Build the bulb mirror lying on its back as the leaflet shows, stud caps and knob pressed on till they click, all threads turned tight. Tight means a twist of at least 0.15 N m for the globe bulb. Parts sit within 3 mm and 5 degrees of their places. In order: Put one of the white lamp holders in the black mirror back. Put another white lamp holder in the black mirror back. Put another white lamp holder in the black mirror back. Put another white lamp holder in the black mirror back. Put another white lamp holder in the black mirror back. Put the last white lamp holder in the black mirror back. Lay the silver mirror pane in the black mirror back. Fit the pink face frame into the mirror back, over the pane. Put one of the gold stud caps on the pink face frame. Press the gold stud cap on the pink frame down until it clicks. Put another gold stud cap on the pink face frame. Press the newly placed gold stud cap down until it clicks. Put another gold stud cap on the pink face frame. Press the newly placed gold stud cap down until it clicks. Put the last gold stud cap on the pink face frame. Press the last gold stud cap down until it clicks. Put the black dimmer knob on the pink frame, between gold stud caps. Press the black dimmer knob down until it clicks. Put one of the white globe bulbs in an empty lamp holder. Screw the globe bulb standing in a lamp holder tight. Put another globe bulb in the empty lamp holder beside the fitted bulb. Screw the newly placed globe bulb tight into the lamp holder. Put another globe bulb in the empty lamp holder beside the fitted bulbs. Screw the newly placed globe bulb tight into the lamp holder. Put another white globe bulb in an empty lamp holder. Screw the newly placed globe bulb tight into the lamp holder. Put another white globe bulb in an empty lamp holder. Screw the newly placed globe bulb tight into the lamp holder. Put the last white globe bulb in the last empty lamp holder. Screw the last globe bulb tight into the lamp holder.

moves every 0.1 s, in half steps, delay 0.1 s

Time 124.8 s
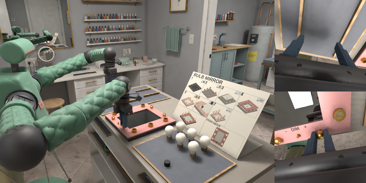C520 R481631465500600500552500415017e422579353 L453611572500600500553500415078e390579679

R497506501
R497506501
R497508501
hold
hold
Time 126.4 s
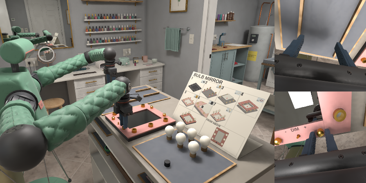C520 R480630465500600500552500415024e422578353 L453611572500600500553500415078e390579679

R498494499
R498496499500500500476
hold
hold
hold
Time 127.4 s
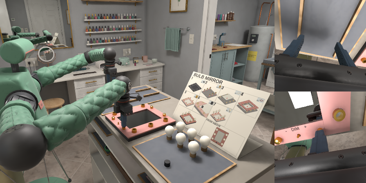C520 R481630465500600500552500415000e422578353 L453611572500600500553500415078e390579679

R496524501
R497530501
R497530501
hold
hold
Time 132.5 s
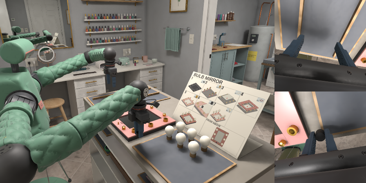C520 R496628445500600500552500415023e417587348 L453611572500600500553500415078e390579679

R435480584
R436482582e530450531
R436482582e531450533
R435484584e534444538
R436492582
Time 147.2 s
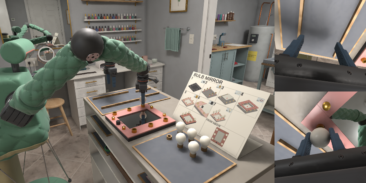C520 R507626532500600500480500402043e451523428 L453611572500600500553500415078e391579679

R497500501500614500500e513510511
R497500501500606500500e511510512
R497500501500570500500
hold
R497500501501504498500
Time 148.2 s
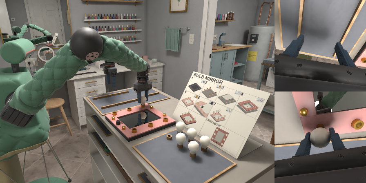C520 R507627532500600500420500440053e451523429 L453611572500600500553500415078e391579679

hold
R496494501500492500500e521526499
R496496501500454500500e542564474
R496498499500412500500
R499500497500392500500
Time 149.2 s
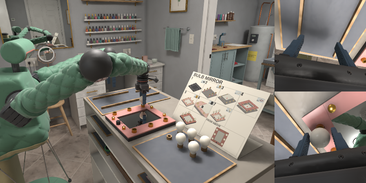C520 R507627532500600500543500409053e460542418 L453611572500600500553500415078e391578679

R497498501500398500500
R497498501500390500500
R497496501500386500500
R497498501498384499500
R497496501500386500500e520538504
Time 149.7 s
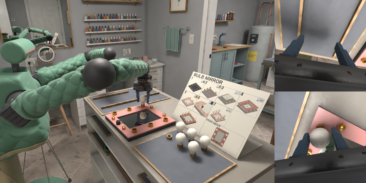C520 R507627532500600500599500486053e463549415 L453611572500600500553500415078e391578679

R496496501500386500500
R498498499500388500500e518538502
R497498501500384500500
R497498501500384500500e519536506
R497496501501384498500
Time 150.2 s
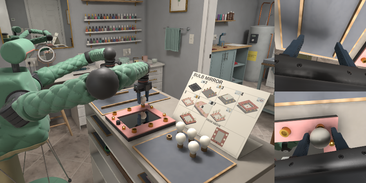C520 R507627532500600500561500579053e466557413 L453611572500600500553500415078e391578679

R497496501500386500500e515532505
R496496501500386500500
R497498501500386500500e515532507
R497498501500388500500
R497498501500386500500e514530509
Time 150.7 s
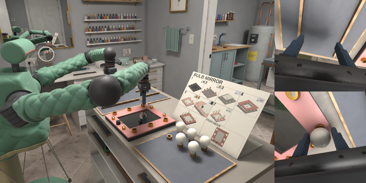C520 R507627532500600500463500593053e468563412 L453611572500600500553500415078e391579679

R497496501501386498500
R496498501500420500500
R497496501500464500500e510516509
R497496501
R497496501500500500485
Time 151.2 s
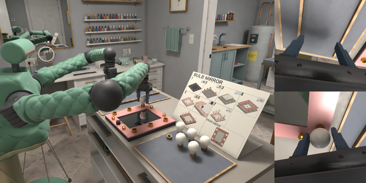C520 R507627532500600500418500557053e469567412 L453611572500600500553500415078e391579679

hold
hold
hold
R497498501500502500500
R497498501500534500500
R497498501500578500500e503492511
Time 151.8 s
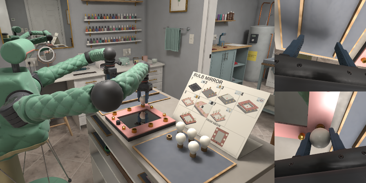C520 R507627532500600500424500565043e468566412 L453611572500600500553500415078e391579679

R497498501500604500500
R497498501500614500500e500486513
R497498501500614500500
R497498501500616500500e499484515
R497498501498614499500
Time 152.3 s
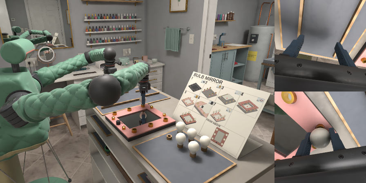C520 R507627532499600500513500599043e467560413 L453611572500600500553500415078e391579679

R497498501498616499500e501484515
R497498501501614498500
R497498501501614498500e498482514
R497498501500614500500
R497498501500616500500e498478520
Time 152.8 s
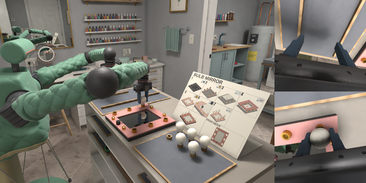C520 R507627532500600500592500538043e464553414 L453611572500600500553500415078e391579679

R497498501500616500500
R497498501500614500500e498478520
R497498501500616500500
R497498501500614500500e496476524
R497498501498612499500
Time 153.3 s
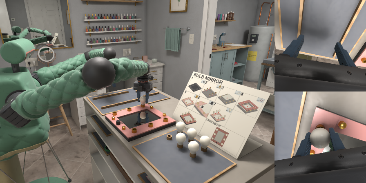C520 R507627532500600500579500439043e461545417 L453611572500600500553500415078e391579679

R497498501500614500500
R497498501500614500500e494472525
R496498501500614500500
R496498501500616500500
R497498501500614500500e491466535
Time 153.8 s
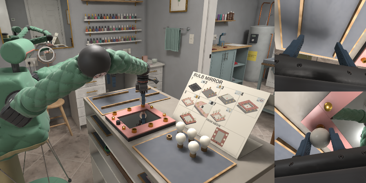C520 R507627532500600500487500401043e457534421 L453611572500600500553500415078e391579679

R497498501500616500500
R497498501500614500510
R497496501500582500500
R498496499500538500500
R498496499
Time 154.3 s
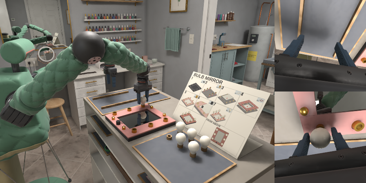C520 R507627533500600500420500440053e452525427 L453611572500600500553500415078e391579679

hold
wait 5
R496496501
hold
hold
hold
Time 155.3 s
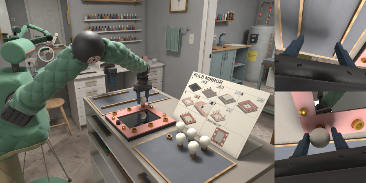C520 R506627532500600500420500439053e452525427 L453611572500600500553500415078e391578679

R497496501498454499500e540562481
R497496501498408499500
R501500496500388500500
R498496499502384501500e532556487
R496496501500384500500
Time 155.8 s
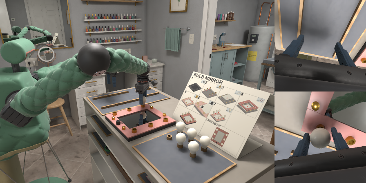C520 R507627532500600500482500402053e458538420 L453611572500600500553500415078e391578679

R497498501500386500500
R497498503500392500500
R497498501500396500500
R497496501500396500500
R497496501500392500500
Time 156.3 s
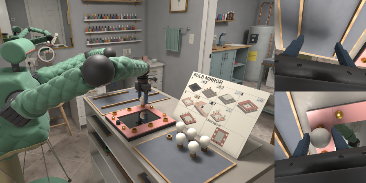C520 R507627532500600500572500431053e462546416 L453611572500600500553500415078e391578679

R498498499500386500500
R497496501500388500500e518538502
R497496501500386500500
R497498501500386500500
R497496501500386500500e518534504
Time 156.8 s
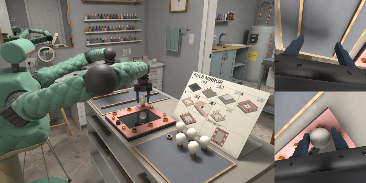C520 R507627532500600500596500528053e464553414 L453611572500600500553500415078e391579679

R496496501501386498500
R497498501501388498500e518536504
R497498501500384500500
R497498501500384500500e517534507
R497496501500386500500
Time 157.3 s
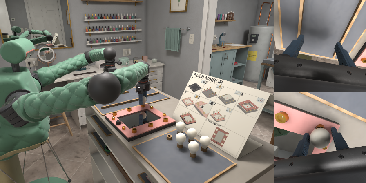C520 R507627532500600500524500597053e467561412 L453611572500600500553500415078e391578679

R496496499500386500500e514530509
R496496501500386500500
R497498501500386500500e514530509
R497496501500386500500
R497496501501416498500
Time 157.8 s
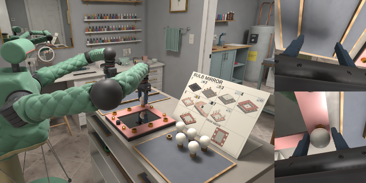C520 R507627532499600500428500569053e469566412 L453611572500600500553500415078e391578679

R497496501501464498500
Re509514511
R497498501500500500485
hold
hold
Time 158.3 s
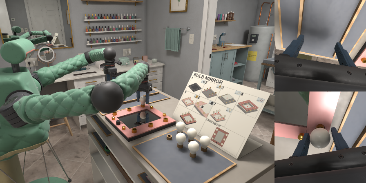C520 R507627532500600500418500557050e469567412 L453611572500600500553500415078e391579679

hold
R496496501500502500500
R496496501500534500500
R496496501500578500500e503492511
R497496501500606500500
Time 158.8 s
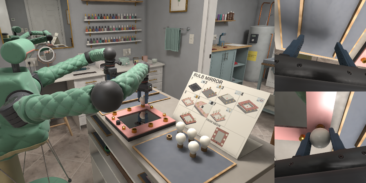C520 R507627532500600500436500577043e468566411 L453611572500600500553500415078e391578679

R497496501500612500500e501486515
R497496501500616500500
R497496501500614500500e501486515
R497496501500614500500
R497496501500614500500e499480516
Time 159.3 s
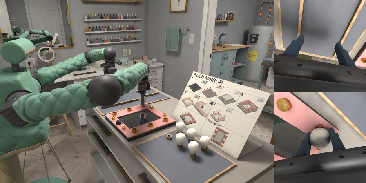C520 R507627532500600500533500594043e467560412 L453611572500600500553500415078e391578679

R497496501500616500500e499482516
R497496501500614500500
R497496501500616500500e498480518
R496496501500614500500
R496496501500616500500e500480521
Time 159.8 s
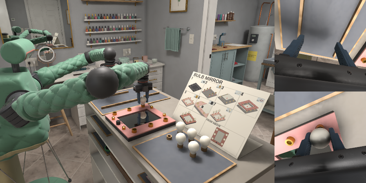C520 R507628532500600500598500519043e464553414 L453611572500600500553500415078e391579679

R497496501500616500500
R497496501499614502500e499478523
R497496501500616500500
R496496501500614500500e496474524
R496496501500614500500
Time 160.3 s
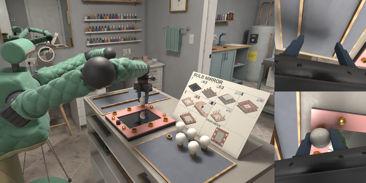C520 R507628532500600500564500423043e461544417 L453611572500600500553500415078e391578679

R497496501500614500500e495474528
R497496501500614500500
R497496501500614500500
R497496501500614500500e491466533
R497496501500616500500
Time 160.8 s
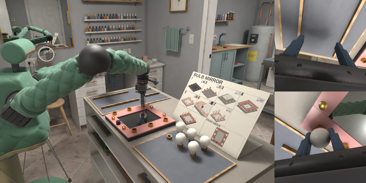C520 R507628532500600500466500406043e457534422 L453611572500600500553500415078e391579679

R497496501500614500510
R498496499500580500500
R496496499500538500500
hold
hold
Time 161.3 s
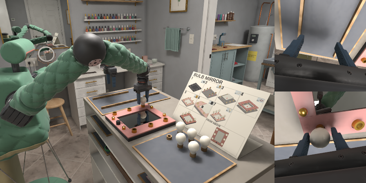C520 R506628532499600500420500440053e453527426 L453611572500600500553500415078e391579679

hold
R497496501
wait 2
R497498501500456500500e537562483
R497498501501410498500e547582471
R501500496500390500500
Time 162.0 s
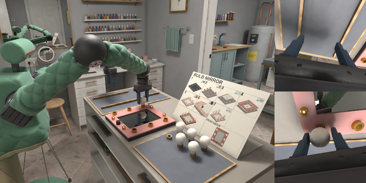C520 R506628533500600500434500425053e457536421 L453611572500600500553500415078e391579679

R498496499500386500500e528550492
R496496501500390500500
R495496503500394500500
R497496501501392498500
R498498499500390500500
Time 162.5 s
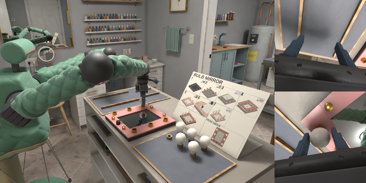C520 R506627532500600500529500404053e461545417 L453611572500600500553500415078e391579679

R497498501500388500500
R497498501500386500500
R497496501500386500500
R497496501500388500500e520538504
R497496501501386498500
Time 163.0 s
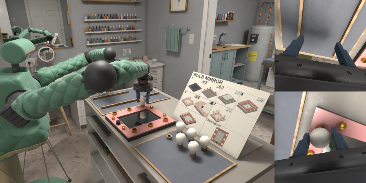C520 R507628532499600500597501477053e464552414 L453611572500600500553500415078e391579679

R497498501501388498500e518536504
R496496501500388500500
R496498501498386499500e517534506
R497496501500384500500
R497498501500384500500e517536506
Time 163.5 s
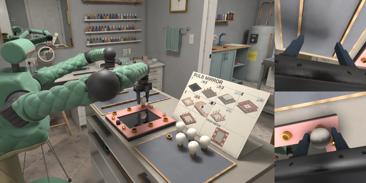C520 R506628532500600500569500572053e466559413 L453611572500600500553500415078e391579679

R497496501500386500500
R497498501500386500500
R497496501500388500500e513528506
R497496501501390498500
R498498499500418500500
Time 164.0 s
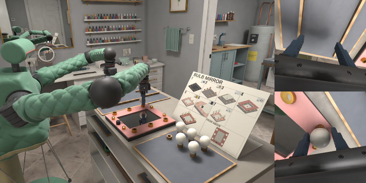C520 R507628532500600500473500596053e468565412 L453611572500600500553500415078e391579679

R497496501500462500500
R496496501500492500500
R497496501500500500485
hold
R497498501
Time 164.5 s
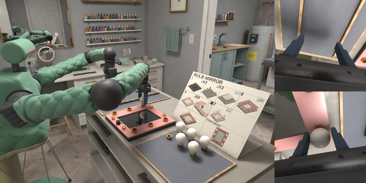C520 R507628532500600500448500586047e468565412 L453611572500600500553500415078e391578679

hold
hold
R497498501500532500500e507508511
R497498501500578500500
R497498501500608500500e502490513
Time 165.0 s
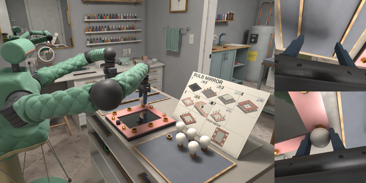C520 R507628532499600500472500596043e468565412 L453611572500600500553500415078e391579679

R497498501500614500500
R497498501500614500500e500486513
R497498501498616499500
R497498501498616499500e501482517
R496498501500614500500
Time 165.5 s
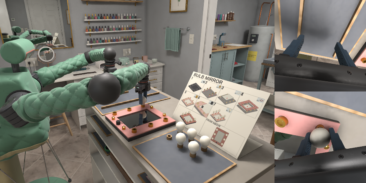C520 R507628532500600500569500572043e466558413 L453611572500600500553500415078e391578679

R496498499500614500500e499484515
R496498499498614499500
R497498501498614499500e500480521
R497498501500616500500
R497498501500616500500
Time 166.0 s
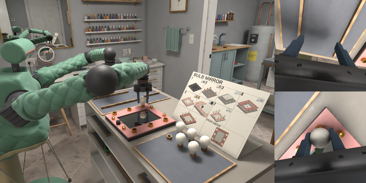C520 R507628532500600500597500476043e464551415 L453611572500600500553500415078e391578679

R497498501500614500500e497478522
R496498501500616500500
R496498501500614500500
R497498501500612500500e496474524
R497498501500614500500
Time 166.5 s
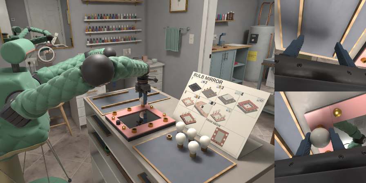C520 R507628532500600500528500404043e460542418 L453611572500600500553500415078e391579679

R497498501500614500500
R497498501500614500500e493470529
R497498501500614500500
R497498501500616500500
R497498501498586499500
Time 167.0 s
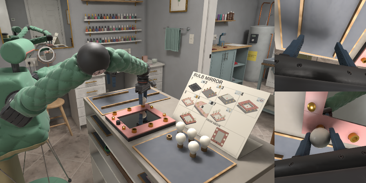C520 R507628532500600500433500426045e456532423 L453611572500600500553500415078e391579679

R496496501500542500500
R498496499e510510509
Re512512508
hold
hold
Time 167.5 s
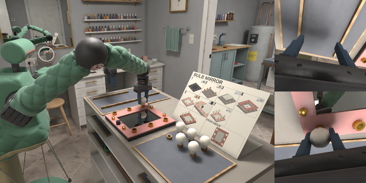C520 R507628533499600501421500439043e455530424 L453611572500600500553500415078e391578679

R498496499499502497517
hold
hold
hold
hold
R496480501e514518502
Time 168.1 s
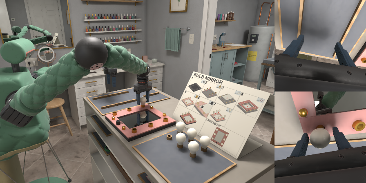C520 R507628532500600500420500440060e455530424 L453611572500600500553500415078e391578679

R496458501e516528490
R502438492500496500500e509522484
R511430478500492500500e499510483
R525440456500482500500
R541462431500472500500
